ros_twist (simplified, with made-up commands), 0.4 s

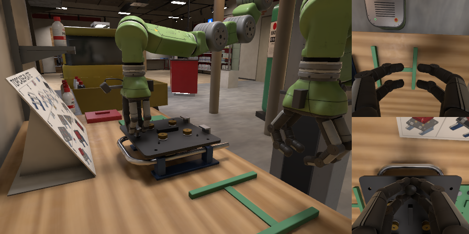R 642 -49 95, 0 0 -100, 3 -100 0, 0, tips 19 -7 147, 18 7 147, -18 7 148, -18 -6 147. L 433 311 112, 0 0 -100, -1 100 0, 24, tips 18 20 131, 18 -20 131, -18 -20 131, -18 20 130. Base. Camera 818 536 302, -44 -85 -28, -89 46 0

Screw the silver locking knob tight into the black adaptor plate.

right_twist: {linear: {x: -0.001, y: 0.001, z: 0.000}, angular: {x: 0.00, y: 0.01, z: -2.14}}
right_gripper: {position: 0.000}
right_thumb: {thumb_x: -0.002, thumb_y: 0.030, thumb_z: -0.015}
right_index: {index_x: 0.000, index_y: -0.040, index_z: -0.023}
right_middle: {middle_x: 0.000, middle_y: -0.039, middle_z: -0.023}
right_ring: {ring_x: 0.000, ring_y: 0.040, ring_z: -0.023}
left_twist: {linear: {x: 0.000, y: 0.000, z: 0.000}, angular: {x: 0.00, y: 0.00, z: 0.00}}
left_gripper: {position: 0.024}
left_thumb: {thumb_x: 0.000, thumb_y: 0.000, thumb_z: 0.000}
left_index: {index_x: 0.000, index_y: 0.000, index_z: 0.000}
left_middle: {middle_x: 0.000, middle_y: 0.000, middle_z: 0.000}
left_ring: {ring_x: 0.000, ring_y: 0.000, ring_z: 0.000}
cmd_vel: {linear: {x: 0.000, y: 0.000}, angular: {z: 0.000}}
